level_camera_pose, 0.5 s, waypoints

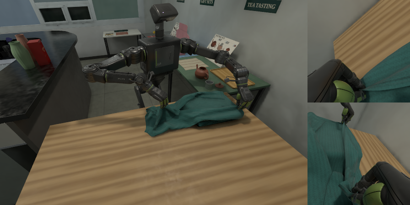R 49 565 688, 19 98 8, 88 -14 -45, 0, tips 15 38 125, 21 51 126, 4 50 125, -13 47 122, -28 49 109. L 541 600 680, 1 100 0, -25 0 97, 0, tips 15 -38 125, 20 -52 126, 4 -50 126, -12 -47 122, -28 -49 110. Base. Camera 1488, -2 63 78, 100 3 0
R512641422519598508588486455000t500500500i500500500m500500500r500500500l500500500 L635650420501600500475500597000t500500500i500500500m500500500r500500500l500500500 B500500500

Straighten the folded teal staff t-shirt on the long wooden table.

R513646423522597505589482458000t501515495i500491497m500496498 Lt502476491i499515494m501507496
